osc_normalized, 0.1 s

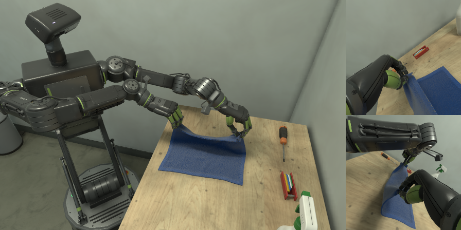R 394 340 1034, 20 32 -93, 69 63 36, 0, tips 16 43 122, 21 58 126, 4 56 125, -12 51 122, -28 53 109. L 572 515 1032, 20 14 -97, -70 -67 -25, 0, tips 16 -41 122, 23 -57 125, 6 -56 124, -10 -43 56, -22 -42 51. Camera 1014 -14 1655, -68 37 -63, 49 87 -1

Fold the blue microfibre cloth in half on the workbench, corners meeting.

[-0.017, 0.012, -0.026, -0.035, 0.025, 0.004, 1.00, 0.000, 0.000, 0.000, -0.001, -0.007, 0.002, 0.000, 0.000, 0.000, 0.000, 0.000, 0.000, 0.000, 0.000, 0.000, -0.011, 0.017, -0.030, -0.004, 0.027, 0.001, 0.99, 0.000, 0.000, 0.000, 0.000, 0.000, 0.000, 0.000, 0.000, 0.000, 0.000, 0.000, 0.000, 0.000, 0.000, 0.000]
